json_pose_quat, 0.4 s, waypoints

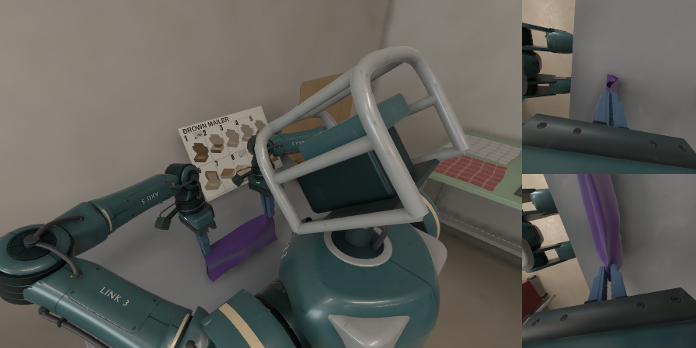R 366 -124 106, -21 3 -98, 98 -1 -21, 8. L 371 100 106, -20 -3 -98, 98 0 -20, 2. Base. Camera -99 308 624, 65 -56 -52, -66 -75 -2
{"right": {"position": [0.366, -0.124, 0.106], "rotation": [0.086, -0.707, -0.699, 0.064], "gripper": 0.008}, "left": {"position": [0.371, 0.100, 0.106], "rotation": [0.062, -0.703, -0.704, 0.083], "gripper": 0.002}, "base": [0.000, 0.000, 0.000]}

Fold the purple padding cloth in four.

{"right": {"position": [0.397, -0.125, 0.073], "rotation": [0.137, -0.701, -0.691, 0.113], "gripper": 0.004}, "left": {"position": [0.403, 0.100, 0.073], "rotation": [0.113, -0.695, -0.698, 0.135], "gripper": 0.004}}
